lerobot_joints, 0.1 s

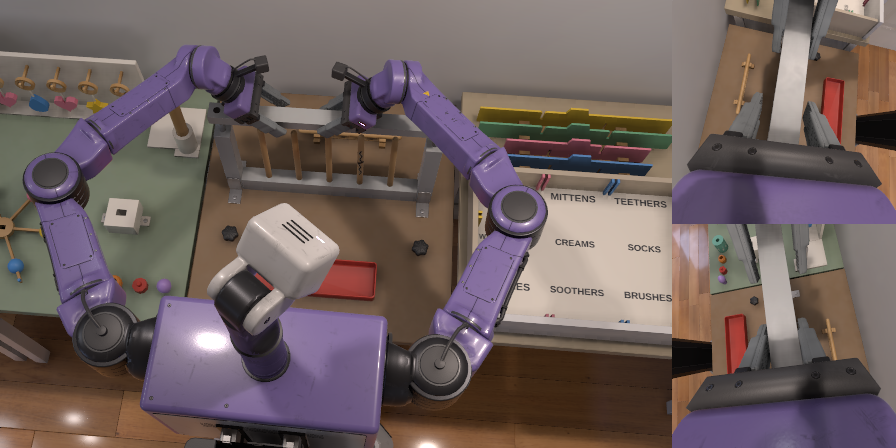R joints 90 30 85 72 108 70 -80, 600 -24 315, -2 67 -74, 100 2 0, 39. L joints 90 37 84 76 108 71 -81, 600 72 316, 1 -67 -75, -100 -2 0, 58. Torso joints 810. Base. Camera -187 -130 1648, 39 4 -92, 10 -99 -1
{"right_j1.pos": 89.7, "right_j2.pos": 29.8, "right_j3.pos": 84.7, "right_j4.pos": 72.1, "right_j5.pos": 107.8, "right_j6.pos": 70.1, "right_j7.pos": -80.1, "right_grip.pos": 42, "left_j1.pos": 90.3, "left_j2.pos": 36.8, "left_j3.pos": 84.1, "left_j4.pos": 75.7, "left_j5.pos": 108.2, "left_j6.pos": 70.9, "left_j7.pos": -81.3, "left_grip.pos": 62, "t1.pos": 810.0, "forward.pos": 0.0, "left.pos": 0.0, "turn_left.pos": 0.0}

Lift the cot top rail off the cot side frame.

{"right_j1.pos": 89.7, "right_j2.pos": 30.0, "right_j3.pos": 84.7, "right_j4.pos": 72.4, "right_j5.pos": 107.8, "right_j6.pos": 70.1, "right_j7.pos": -79.9, "right_grip.pos": 21, "left_j1.pos": 92.5, "left_j2.pos": 38.1, "left_j3.pos": 84.4, "left_j4.pos": 76.5, "left_j5.pos": 108.1, "left_j6.pos": 73.3, "left_j7.pos": -81.2, "left_grip.pos": 62, "t1.pos": 810.2, "forward.pos": 0.0, "left.pos": 0.0, "turn_left.pos": 0.0}
